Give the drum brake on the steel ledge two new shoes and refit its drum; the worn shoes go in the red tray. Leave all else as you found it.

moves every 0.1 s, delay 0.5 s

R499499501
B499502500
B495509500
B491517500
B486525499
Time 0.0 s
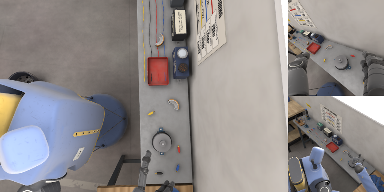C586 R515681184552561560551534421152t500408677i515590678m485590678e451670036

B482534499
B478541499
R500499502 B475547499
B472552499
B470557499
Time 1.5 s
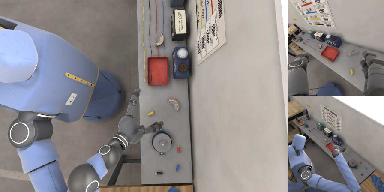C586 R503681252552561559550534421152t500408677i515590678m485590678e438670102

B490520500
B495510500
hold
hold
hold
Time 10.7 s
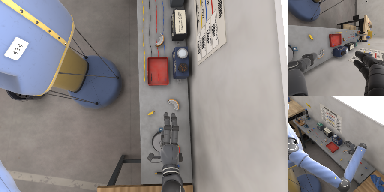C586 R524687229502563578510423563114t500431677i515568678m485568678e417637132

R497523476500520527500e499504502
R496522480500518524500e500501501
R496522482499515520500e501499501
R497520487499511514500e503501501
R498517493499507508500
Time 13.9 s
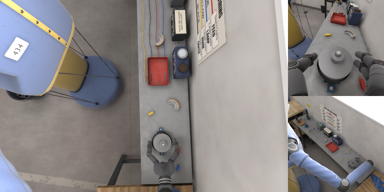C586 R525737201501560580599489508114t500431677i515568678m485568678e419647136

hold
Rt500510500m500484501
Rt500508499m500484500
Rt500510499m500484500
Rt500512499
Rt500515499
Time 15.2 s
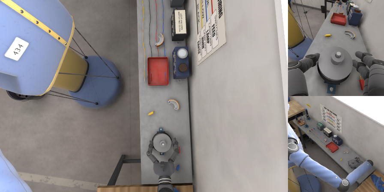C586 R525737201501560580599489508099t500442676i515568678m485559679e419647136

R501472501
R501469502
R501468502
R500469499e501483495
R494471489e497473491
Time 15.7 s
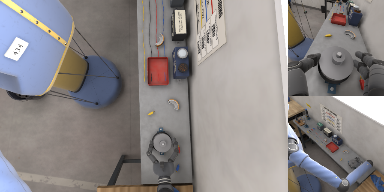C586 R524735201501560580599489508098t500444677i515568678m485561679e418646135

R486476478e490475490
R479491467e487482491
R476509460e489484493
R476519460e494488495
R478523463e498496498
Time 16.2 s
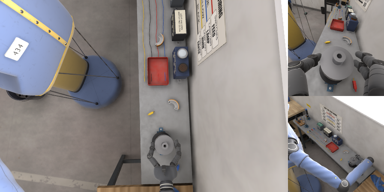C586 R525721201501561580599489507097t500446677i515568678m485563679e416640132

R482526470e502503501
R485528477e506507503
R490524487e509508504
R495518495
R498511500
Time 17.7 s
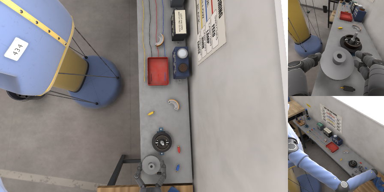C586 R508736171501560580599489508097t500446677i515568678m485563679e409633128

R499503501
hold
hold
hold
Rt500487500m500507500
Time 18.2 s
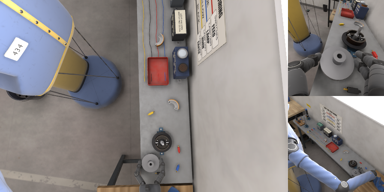C586 R507744172501560580599488508097t500446677i515568678m485563679e410636129

Rt500482498m500509500
Rt500479497m500510499
R499499502t500487499m500506499
Rt500497501m500499499
Rt500503502m500496500
hold
Rm500498500
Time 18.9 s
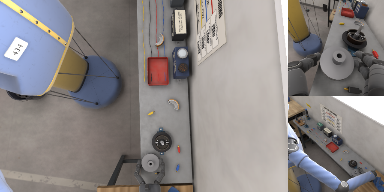C586 R507744172501560580599488508107t500438677i515568678m485567679e410637130

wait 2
R499489501
R500480503
R503475509
R508474518
R515475530500499499500e507495501
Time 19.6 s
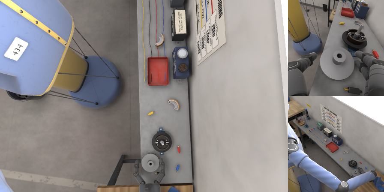C586 R507745172501560580599487508116t500430677i515568678m485569678e410637130

R519479539
R522482544
R522485544
R519489540501499499500
R516493534
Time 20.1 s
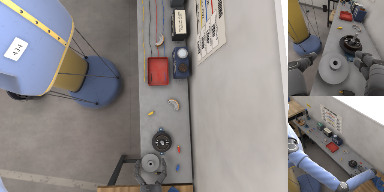C586 R509735175502561580599487508116t500430677i515568678m485568678e408634128

R512499525e514504506
R507504517e509504505
R503504509
R500503503
hold
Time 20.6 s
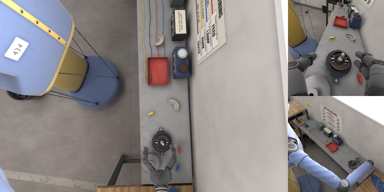C586 R521727197500561580599487510116t500430677i515568678m485568678e414636131

hold
hold
R500507501t500507500i500495500m500492500
R500516501t500510500m500490500
R500519502i500495500m500496500
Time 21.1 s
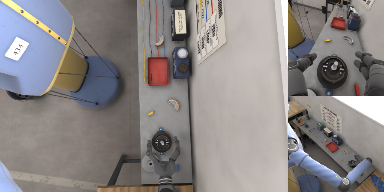C586 R525729204501560580599486510116t500430677i515568678m485568678e418638133

R500516501t500501500i500495500m500496500
R499510501i500495500
R499505501t500499500
Rt500503500
Rt500502500i500498500m500498500
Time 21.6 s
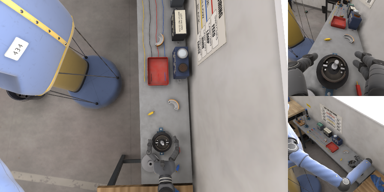C586 R525732204501560580599486510107t500435677i515565678m485563678e419640133

Rt500508500i500493500m500493500
Rt500501500i500498500m500499500
Rt500510500i500501500m500489500
Rt500514500m500485500
hold
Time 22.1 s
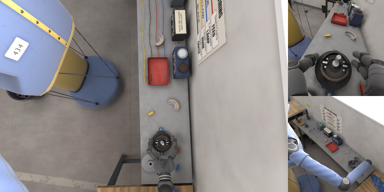C586 R525738204501560580599486510100t500437677i515560678m485559678e420642135

Rm500489500
Rt500508499m500488499
Rt500512498m500486499
Rt500516497
Rt500518496
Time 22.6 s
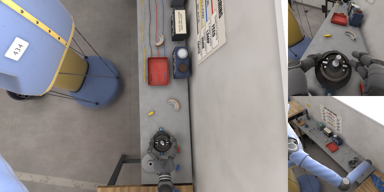C586 R525738204501560580599486510083t500448677i515558678m485549678e420642135

Rt500520496
Rt500520496
hold
hold
R500493502
R500487502500501500500
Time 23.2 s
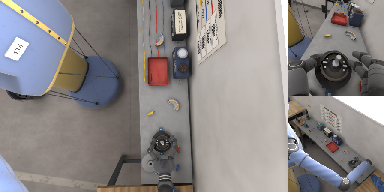C586 R525738204501560580599486510076t500454676i515558678m485546679e420642135

R501483505
R501482510500502499500
R501484523500507499500
R498488535500512500500
R497491545500515500500e469516495
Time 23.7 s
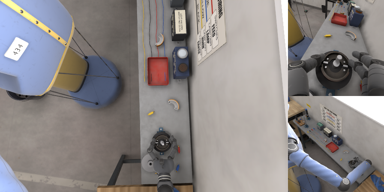C586 R525737204501560580599486509075t500456676i515558678m485548679e419642134

R498493552501518499500e470519497
R499495555501519499500e473522500
R498497556501519499500e478523502
R498497556501519499500e483523504
R498497555501519499500e489524507
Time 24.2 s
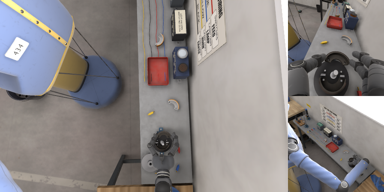C586 R525730213509561579599486499073t500459676i515558678m485551680e411644132

R498498555501520499500e495526511
R498499555500519499500
R498499557500519499500
R498499556500519499500
R498499557500519500500e517539528
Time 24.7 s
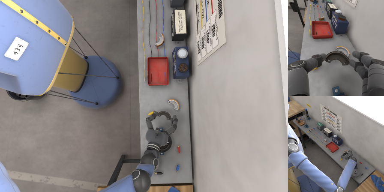C586 R526729241534561572593486467073t500459676i515559678m485551680e400654132

R499499557500519500500e522541533
R500500557500519499500e522546541
R499502556500519499500e520550548
R498503552500518499500e516549551
R498505545499515499500e512543548
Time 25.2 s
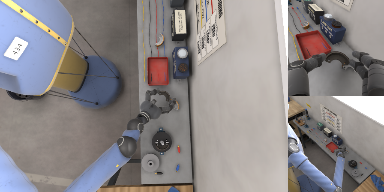C586 R526729270557560556577486437073t500459676i515559678m485551680e403671141

R498507534499511500500e509532538
R498508522500508500500e507519526
R499506512
R499504506500502499500
hold
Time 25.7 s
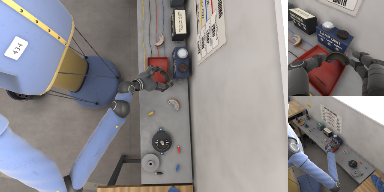C586 R527730298572560534551486415073t500459676i515559678m485551680e415695164

hold
hold
hold
hold
R500500501
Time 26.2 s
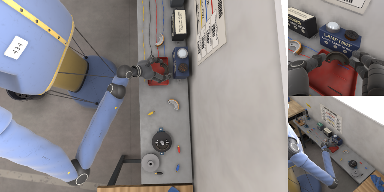C586 R527733308576560525540486410073t500459676i515559678m485551680e419705177

hold
hold
hold
R497507504499499500500
R495515506
R496519505500499500500e496502500
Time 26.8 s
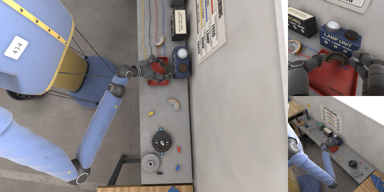C586 R527734308576560525540486409073t500459676i515559678m485551680e419705177

R498518503e497501499
R500517501e496502499
R499514501e496502500
R499507501
hold
hold
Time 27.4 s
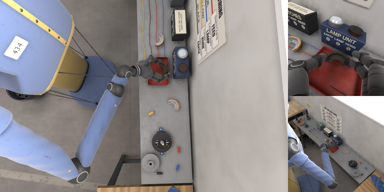C586 R526738309576560525541486410073t500459676i515559678m485551680e419706178

Rt500491500m500512500
Rt500483500m500516499
Rt500481500m500517499
Rt500487500
Rt500495500m500502499
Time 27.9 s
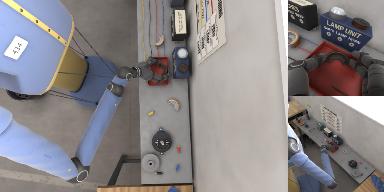C586 R526745309576560525541485410073t500460676i515559678m485552680e418706178

Rt500505500m500496500
Rt500513500m500491500
Rt500517500m500494501
Rm500498500
Rt500507500m500501500
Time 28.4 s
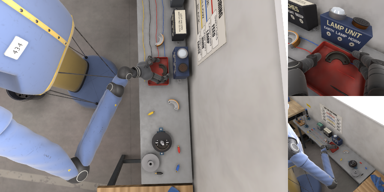C586 R526745309576560525541486410097t500443676i515559678m485566679e418706178

Rt500503500m500502500
hold
R499499501t500491501m500506499
Rt500488501m500505499
Rt500488501
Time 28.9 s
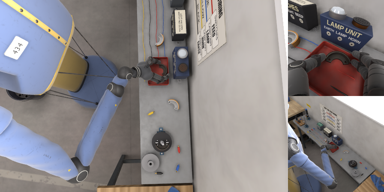C586 R526746309576560525541486410079t500458676i515559678m485560679e418706178

Rt500490500
Rt500489499
Rt500488499
Rt500489499
Rt500495499
Rt500502500
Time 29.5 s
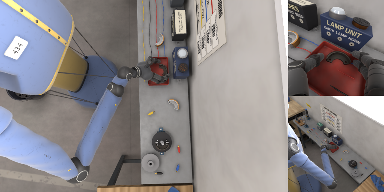C586 R526745309576560525541486410089t500450677i515559678m485566678e418706178

Rt500510501
Rt500516501
hold
Rt500510500
R500498501t500506500
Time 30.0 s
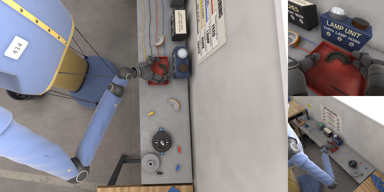C586 R526745309576560526541486410101t500439676i515559678m485566678e417706178

R500489501
R500480499
R504477488500496500500e497486482
R508479473500492499500e493475467
R512484459500489499500e489464455
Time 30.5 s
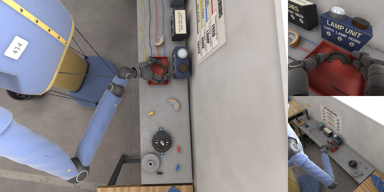C586 R526745309576560526541486410085t500455677i515559678m485566678e417706178

R513490451501486500500e488456450
R514492446501485500500e487451451
R514495446500485500500e486454457
R516495446500485500500e487457463
R516497447501485500500e488461469
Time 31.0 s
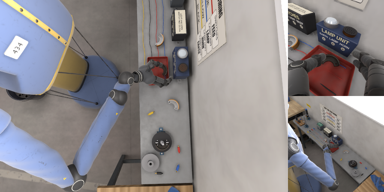C586 R529736301575559531547485413082t500458677i515559678m485566678e416701171

R515499449501486500500e490467476
R513501455501487500500e493474483
R510504466501490500500e496483489
R506507477500494500500
R503506490500497500500
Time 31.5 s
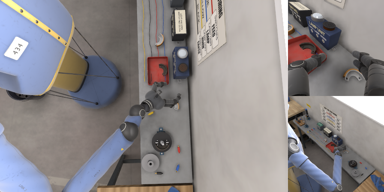C586 R536733273565558549568485429082t500458677i515559678m485566678e409679148

R501503497
R500502500
hold
hold
hold
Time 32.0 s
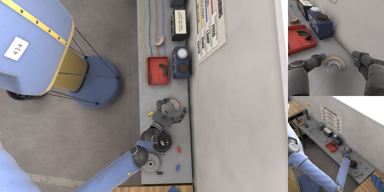C586 R541735254555557561580485442082t500458677i515559678m485566678e406667140

R500503503499503500500t500482500m500492500
R501509504499505501500
R501514504500504500500
R500516503500503500500
R499515502
R500511501
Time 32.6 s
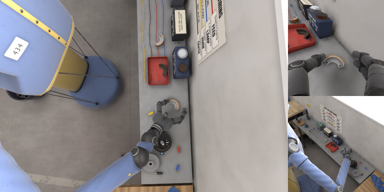C586 R542736253555557561580485442082t500458677i515559678m485566678e406667140

R500507501
R499503501
hold
hold
hold
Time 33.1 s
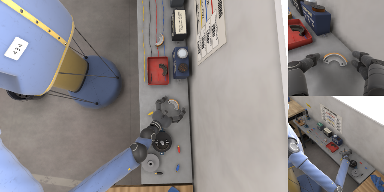C586 R542743254558558558577486437096t500440677i515559678m485559678e405672143

Rt500502500m500484500
Rt500522499
Rm500485500
Rt500518499m500490500
Rt500510499m500486499
hold
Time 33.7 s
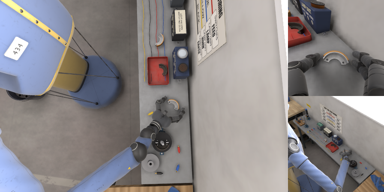C586 R542746254558558557576486437096t500440677i515559678m485558678e405673143

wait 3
R498489497500499500500
R497480491500496500500e498483490
R493477479500490500500e497473484
R489480467500485500500e495469482
R487482459500482500500
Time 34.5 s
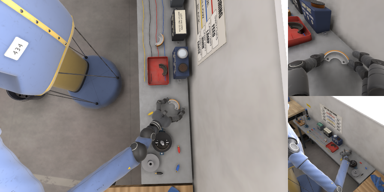C586 R542746254558558557576486437077t500454677i515559678m485548679e405673143

R486483456500480500500
R486485456500479501500
R487486456500480501500
R487487457499480501500e518470494
R486489457499479501500e524470497
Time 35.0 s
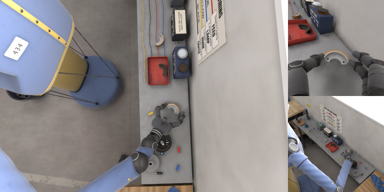C586 R539738245551558564584485447077t500454677i515559678m485548679e403664137

R488491459500480501500e528473501
R489495464500483501500e531476503
R491500474499487501500e528483505
R493503482499490501500
R496505492
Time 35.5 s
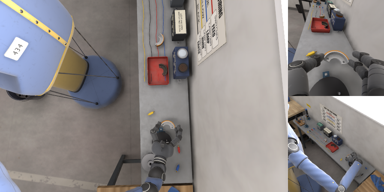C586 R531731222525558578597485480077t500454677i515559678m485548679e405648131

R499504499
hold
hold
hold
R500505500501498500500
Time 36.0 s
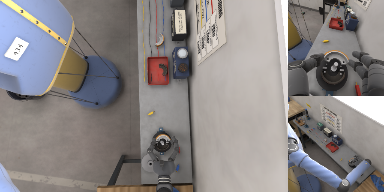C586 R525730204503558581599485507077t500454677i515559678m485548679e416638132

R500510498503497500500
R499510499
R499508501
R498505502
R499503502
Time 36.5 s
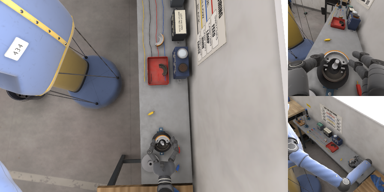C586 R525731204502558581599486508077t500454677i515559678m485548679e418638132

R499500501
hold
hold
R499502501
R499505501
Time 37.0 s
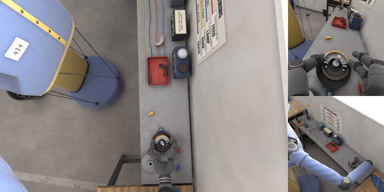C586 R525736203499556583598486511077t500454677i515559678m485548679e421640135

R499504501
hold
hold
Rt500480499m500516499
Rt500478499
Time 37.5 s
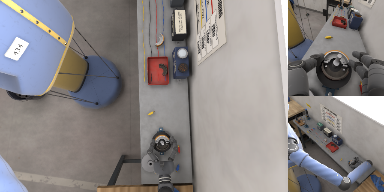C586 R525737203499556583598485511077t500454677i515559678m485548679e422640135

Rt500478499m500516499
Rt500491499m500509499
Rt500502500m500501500
Rt500507501m500498500
Rm500497500
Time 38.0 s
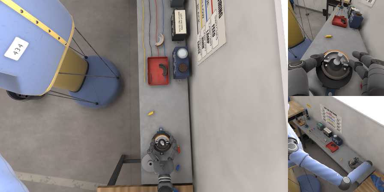C586 R525738203500556583598485511078t500453677i515559678m485549679e422641135

Rm500497500
Rt500502500
hold
hold
hold
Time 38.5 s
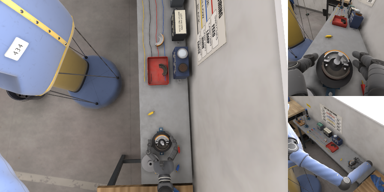C586 R524739203499556583598486511103t500436676i515559678m485563678e422641135

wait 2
R500494495499500500500
R501491489
R501494488497501500500
R501500490496501500500
R500501494497501500500
R500501498
hold
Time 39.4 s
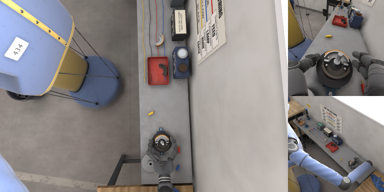C586 R525738202499556583598486511097t500440677i515559678m485561678e422640135

hold
R499498501
hold
hold
hold
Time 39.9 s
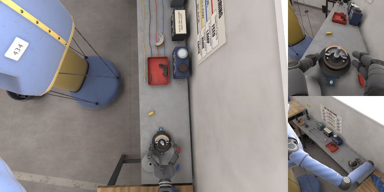C586 R525738197501560580599486510097t500440677i515559678m485561678e421638134

Rt500516500m500484500
hold
Rm500485500
Rm500488500
Rt500507499m500487499
Rt500511498m500487499
Rt500515498
Rt500517497
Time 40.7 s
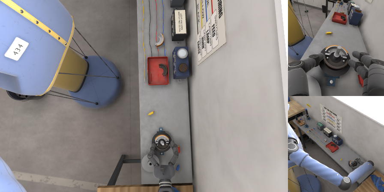C586 R525738197501560580599486510079t500452677i515559678m485548678e421638134

Rt500519497
Rt500520497
hold
hold
R501493501
